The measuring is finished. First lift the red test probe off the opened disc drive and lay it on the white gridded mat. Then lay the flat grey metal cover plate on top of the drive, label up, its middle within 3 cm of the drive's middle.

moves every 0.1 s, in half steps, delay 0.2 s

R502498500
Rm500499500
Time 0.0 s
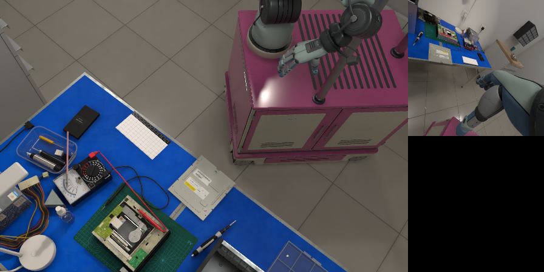C563 R583709409500600500400500493080t513490603i518589604m503590605r489590602l476588586e590628511

Ri498500500m500484499r500491501l500498501
Ri496500500m500463488r500464495l502480506
R500500502i496500500m501453468r502446473l505455497
Ri497500500m502465463r502457456l506449473
Rl503468461
Rm501496489l502490471
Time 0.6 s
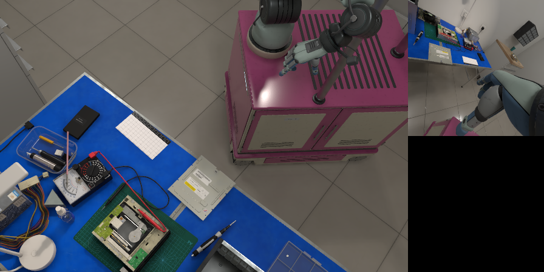C563 R583709409500600500400500493064t513490603i514589604m504545584r490542587l479553589e590628511

Rm500499495l500500486
Rt500501500m500500496r500501496
R492502490500498500500t500508501i500492501l500500497
R477508476500494500500t500511498i500489497
R457516457500490500500t500514492i500486490
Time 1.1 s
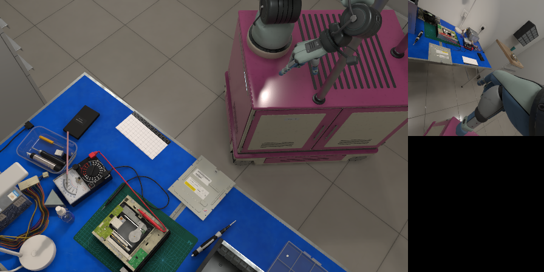C563 R583709409500600500400500492059t513490603i513588604m505536564r491534557l482532551e590628511

R437522437500486500500t500513487i500488487r500500499
R422526426500482500500t500510489i500490490
R418528422498482502500t501510494i501490496
R418528422498482502500t501510497i501490499
R418528422500480500500t501513499i501488500
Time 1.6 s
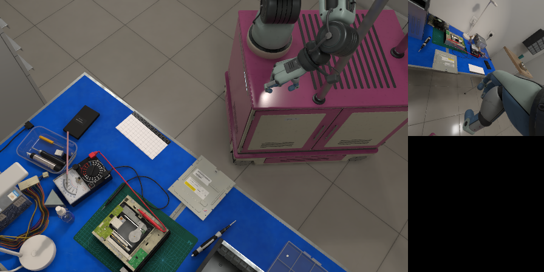C563 R567715394500600500402500480029t513510592i513567592m505536563r491534556l482532550e590629501

R418526422498480500500i501495500
R416528420498482500500i501495500
R416528420498482500500
R416528420498480502500t500499499i501492497m500500499r500500499l501501499
R416528420498480502500t500498500i500499500r501500500l501500500
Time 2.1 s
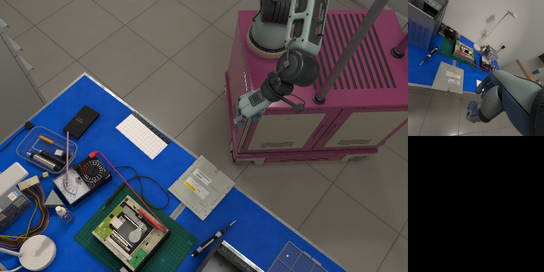C563 R544723372500600500407501464009t514524591i515555592m505536563r491534555l482532550e585633481

R420526422500480500500t500503498i500496498r500500499
R418528422500480500500t501512495i501491495m500500498r500500498l500500498
R418528420498482500500t500501501i499502501m500500501r500500501l499500500
R416528420498482500500t500497502i499505503r500500501l500500501
R418526422498480500500
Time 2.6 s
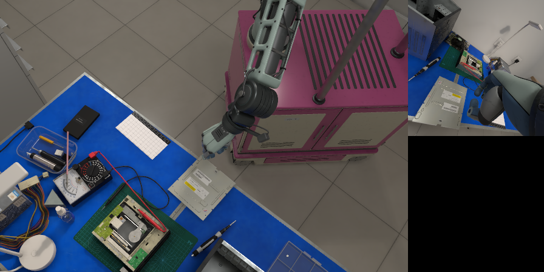C563 R521731350500600500415500447000t515530588i516546588m505536561r492534554l482533549e574643460

R416528422498480500500
R420530422500482502500i500501500
R420536422500482502500
R422542424498482500500
R429552434498486500500
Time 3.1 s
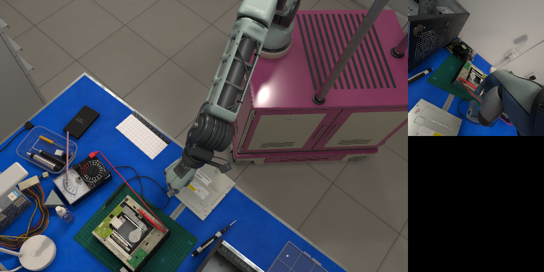C563 R498740328500600501426500433007t514525590i515553592m505536563r492534555l482533550e554660443

R443564443498492500500
R459564459
R473548477
R490524488
R498508496
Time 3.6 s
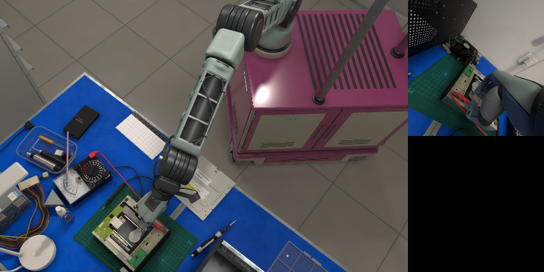C563 R482756312500600500432500427007t514525590i515554592m505536563r492534555l482533550e538685428

hold
hold
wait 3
R502492504
R504492504
hold
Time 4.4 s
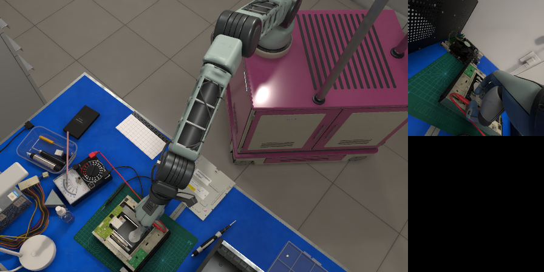C563 R481759311500600500432500427007t514525590i515554592m505536563r492534555l482533550e537689426

R502496502
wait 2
R502500502500498500500
R500504504
R500506504
R500506504500498500500
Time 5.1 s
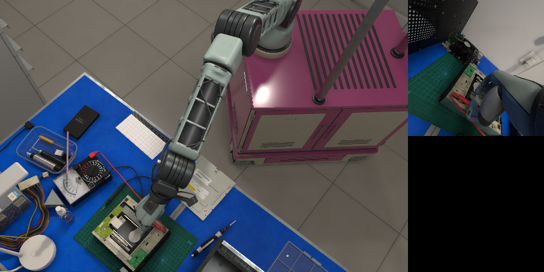C563 R481758312500600500432500426007t514525590i515554592m505536563r492534555l482533550e537689427

R500506504
R500506504500498500500
R502506504
R500506504
R500506502
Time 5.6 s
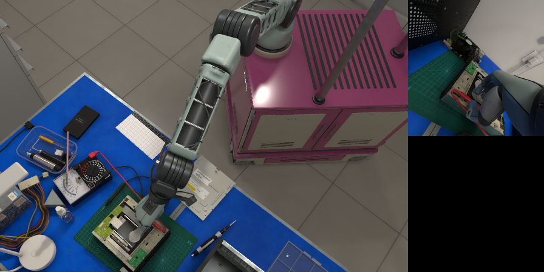C563 R480761312500600500434500425007t514525590i515554592m505536563r492534555l482533550e536689427

R502508502
R504506502
R502506502
R502508502
R502506502
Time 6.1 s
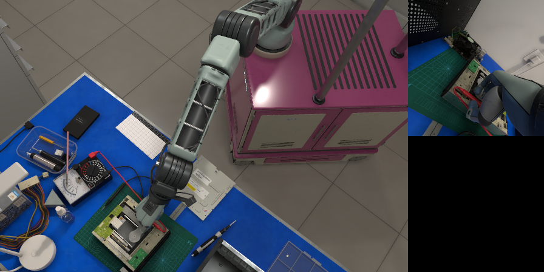C563 R480764312500600500434500425007t514525590i515554592m505536563r492534555l482533550e536690427

R502502502
hold
hold
R500494500
R500490500t500504500i500496500
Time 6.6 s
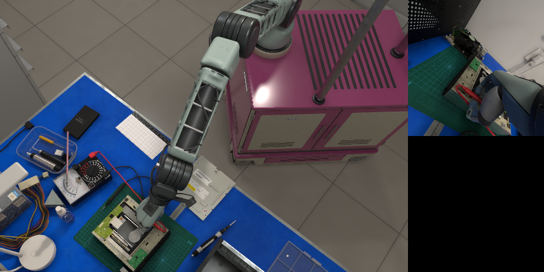C563 R480766313500600500434500425007t514525590i515554592m505536563r492534555l482533550e536690426

R502492502t500505500i500495500
Ri501495500
Ri501495500
Rt500502500i501495500
Rt500502500i500495500
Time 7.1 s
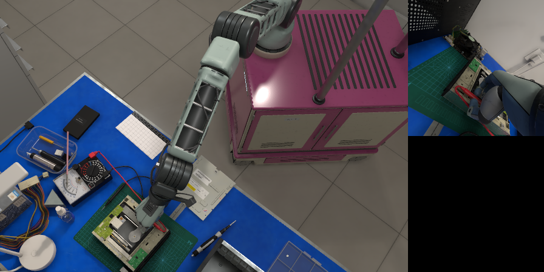C563 R480765312500600500434500425001t514529590i515549592m505536563r492534555l482533550e536690427

Rt500499499i500498499
Rt501503498i501496497m500500498r500500499l500500499
Rt501506496i501494495m500500497r500500497l500500498
Rt501507496i501494496l501500498
R502494502t501509496i501493496m500500497l501500498
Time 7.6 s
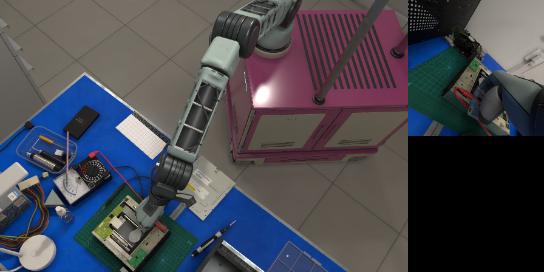C563 R480765312500600500434500425000t515529590i516546592m505536562r492534555l482533550e536690427

R502488502m500500497r500500498l501500498
R502482502r500500498
R502472502t501508496m500500497r500500498l500500498
R502464502
R502460502m500500497r500500498l500500498
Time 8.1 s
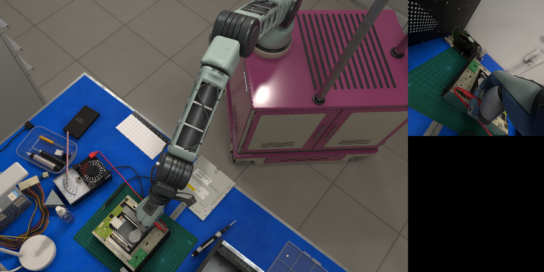C563 R480764312500600500434500425000t515530590i516546592m505536558r492534552l483533547e536689427

R500460502
R500472502
R502488502m500501499r500501498l500501499
hold
hold
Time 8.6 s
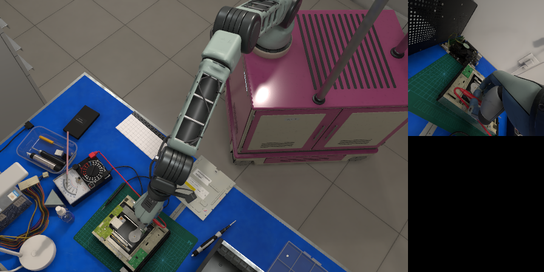C563 R480755313500600500434500425000t515530590i516546592m505536554r492534549l482533545e536687428

hold
hold
R498494520m500500499r499501499l500501499
R497490542
R493486568
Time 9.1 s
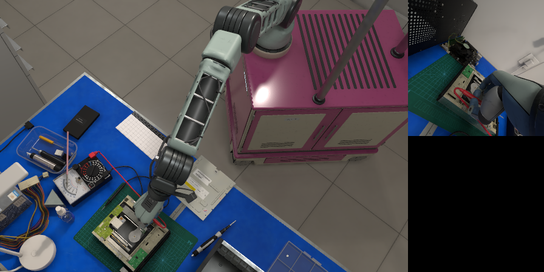C563 R480755313500600500434500425000t515530590i516546592m505537553r492535548l482534544e536687428

R490486588
R488488600
R490494602500502500500
R490500604
R488506602
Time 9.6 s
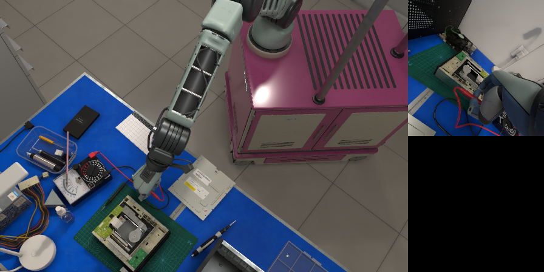C563 R478753334500600500434500425000t515530590i516546592m505537552r491535547l482535543e537671442

R488510602
R490510602
R490512602
R488514602502502500500
R488516598
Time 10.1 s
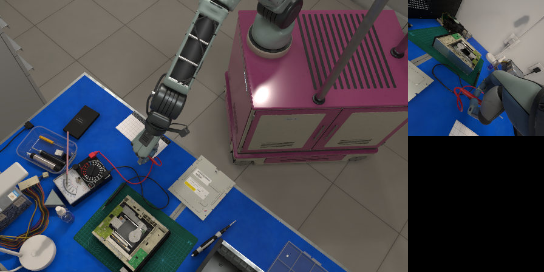C563 R475756362500600500433500426000t515530590i516546592m505537552r491535547l482535543e538656458

R490522590
R494538574
R495548554
R499546530
R500536510
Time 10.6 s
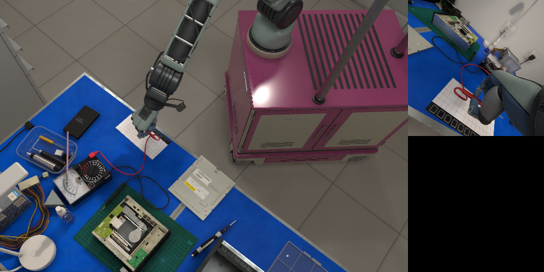C563 R472764386500600500433500426000t515530590i516546592m505537552r491535547l482535543e538650470

R502522502
hold
hold
R502496500
hold
hold
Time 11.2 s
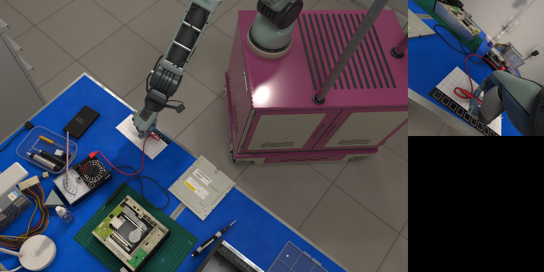C563 R472771388500600500433500426000t515530590i516546592m505537552r491535547l482535543e536652467

hold
R502498500
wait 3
R500500500
R500504500
R502506500
R504506502498502502500
R502508502
